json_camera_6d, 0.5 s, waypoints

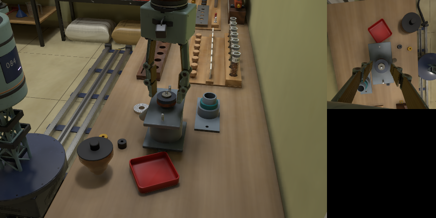R 9 -52 901, -2 82 57, -93 -23 30, 72. Camera 637, 1 -82 -57
{"arm": {"position": [0.009, -0.052, 0.901], "rotation": [-0.375, 0.525, -0.764, -0.927, -0.227, 0.299], "gripper": 0.072}}

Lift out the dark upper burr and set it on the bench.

{"arm": {"position": [0.009, -0.051, 0.901], "rotation": [-0.375, 0.525, -0.764, -0.927, -0.228, 0.299], "gripper": 0.044}}
